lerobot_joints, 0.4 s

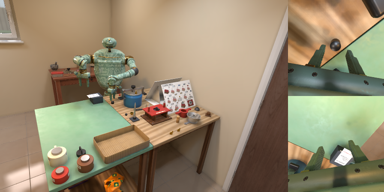R joints 110 17 -96 41 -120 117 5, 658 -219 252, 0 0 -100, -35 -94 0, 62. L joints 90 11 -95 75 111 -97 -26, 536 33 62, 0 1 -100, 86 -50 0, 52. Torso joints 282. Base. Camera 2146 56 782, -90 18 -39, 17 98 6
{"right_j1.pos": 109.7, "right_j2.pos": 17.2, "right_j3.pos": -96.4, "right_j4.pos": 40.7, "right_j5.pos": -120.0, "right_j6.pos": 116.8, "right_j7.pos": 5.0, "right_grip.pos": 56, "left_j1.pos": 89.5, "left_j2.pos": 11.4, "left_j3.pos": -95.4, "left_j4.pos": 74.7, "left_j5.pos": 111.1, "left_j6.pos": -96.7, "left_j7.pos": -26.3, "left_grip.pos": 48, "t1.pos": 282.0, "forward.pos": 0.0, "left.pos": 0.0, "turn_left.pos": 0.0}

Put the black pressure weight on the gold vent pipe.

{"right_j1.pos": 109.7, "right_j2.pos": 17.2, "right_j3.pos": -96.4, "right_j4.pos": 40.7, "right_j5.pos": -120.0, "right_j6.pos": 116.8, "right_j7.pos": 5.0, "right_grip.pos": 56, "left_j1.pos": 85.7, "left_j2.pos": 10.0, "left_j3.pos": -97.3, "left_j4.pos": 71.3, "left_j5.pos": 106.5, "left_j6.pos": -91.8, "left_j7.pos": -29.5, "left_grip.pos": 48, "t1.pos": 281.9, "forward.pos": 0.0, "left.pos": 0.0, "turn_left.pos": 0.0}
